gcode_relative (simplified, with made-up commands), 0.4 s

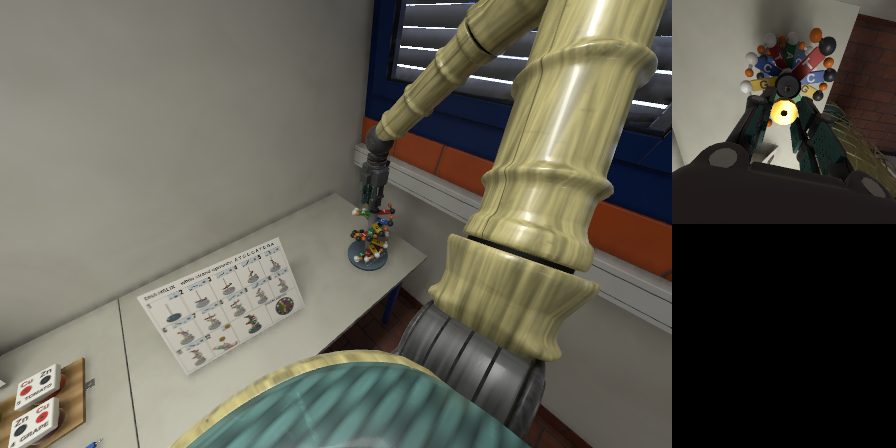R 523 -602 332, 1 -1 -100, -99 16 -1, 31. Base. Head -42 43. Camera 112 -56 839, 54 -49 -68, -67 -74 0

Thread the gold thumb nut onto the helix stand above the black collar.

G91 G1 X0.1 Y-1.7 Z-2.4 A0.0 B0.0 C0.0 S0.3
